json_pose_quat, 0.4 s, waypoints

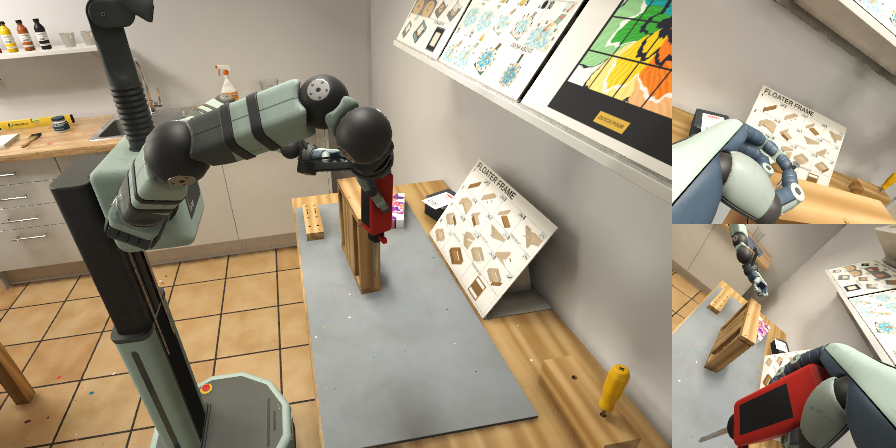R 513 -352 473, 4 14 -99, 34 93 15, 25, tips -16 18 97, 19 51 103, 8 61 105, -10 61 102. L 530 167 305, 30 -93 -20, -95 -31 5, 0, tips 14 -32 90, 16 -44 92, 5 -37 57, -8 -35 50. Base. Camera 399 -969 816, 7 85 -53, 99 -13 -7
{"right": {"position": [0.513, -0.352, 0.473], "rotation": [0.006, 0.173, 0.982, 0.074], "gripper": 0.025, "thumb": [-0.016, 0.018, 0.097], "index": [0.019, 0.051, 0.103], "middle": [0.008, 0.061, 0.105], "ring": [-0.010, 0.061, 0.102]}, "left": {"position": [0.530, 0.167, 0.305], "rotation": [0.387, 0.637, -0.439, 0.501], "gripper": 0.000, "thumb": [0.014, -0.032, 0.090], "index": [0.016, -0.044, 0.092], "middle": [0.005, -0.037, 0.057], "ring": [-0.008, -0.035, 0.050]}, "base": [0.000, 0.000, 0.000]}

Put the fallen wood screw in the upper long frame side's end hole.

{"right": {"position": [0.513, -0.352, 0.474], "rotation": [0.007, 0.173, 0.982, 0.074], "gripper": 0.010, "thumb": [0.011, 0.064, 0.077], "index": [0.017, 0.030, 0.092], "middle": [0.004, 0.046, 0.100], "ring": [-0.009, 0.051, 0.099]}, "left": {"position": [0.529, 0.168, 0.296], "rotation": [0.387, 0.637, -0.440, 0.501], "thumb": [0.015, -0.034, 0.089], "index": [0.016, -0.042, 0.090], "ring": [-0.008, -0.035, 0.051]}, "base": [0.000, 0.000, 0.001]}
